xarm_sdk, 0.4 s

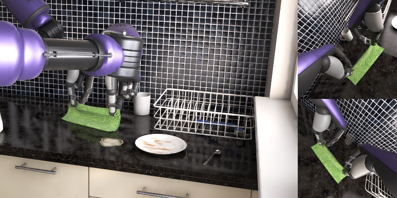R 762 334 84, -15 -7 -99, 66 74 -15, 0, tips 26 69 218, 41 94 219, 11 94 219, -17 76 97, -39 73 89. L 666 509 82, -15 -7 -99, -97 -17 16, 1, tips 27 -67 218, 42 -94 220, 11 -95 219, -18 -75 98, -39 -73 89. Camera -12 -1170 614, 52 81 -27, 85 -53 4
right.set_servo_cartesian([761.7, 334.1, 83.7, -171.4, -3.6, 137.9])
right.set_gripper_position(0)
right.move_thumb(26.5, 68.8, 218.1)
right.move_index(41.1, 94.4, 219.3)
right.move_middle(10.9, 93.8, 219.2)
right.move_ring(-17.3, 75.7, 97.5)
right.move_little(-38.9, 73.1, 88.8)
left.set_servo_cartesian([666.5, 509.1, 82.0, 170.6, -2.5, -79.9])
left.set_gripper_position(4)
left.move_thumb(26.7, -67.3, 218.2)
left.move_index(41.7, -93.9, 219.5)
left.move_middle(11.1, -94.5, 219.2)
left.move_ring(-17.8, -75.4, 98.0)
left.move_little(-38.8, -73.3, 88.8)

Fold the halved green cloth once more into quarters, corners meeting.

right.set_servo_cartesian([780.5, 344.1, 67.1, -175.3, -2.4, 137.9])
right.move_thumb(28.4, 93.9, 209.0)
right.move_index(38.6, 83.2, 215.0)
right.move_middle(10.0, 82.3, 213.8)
right.move_ring(-17.6, 76.1, 96.9)
right.move_little(-37.6, 72.4, 89.5)
left.set_servo_cartesian([684.9, 520.0, 64.8, 174.3, -1.4, -80.2])
left.set_gripper_position(0)
left.move_thumb(28.4, -92.4, 209.5)
left.move_index(39.0, -84.2, 215.6)
left.move_middle(10.2, -84.1, 214.6)
left.move_ring(-17.5, -75.1, 98.1)
left.move_little(-38.0, -73.2, 88.8)
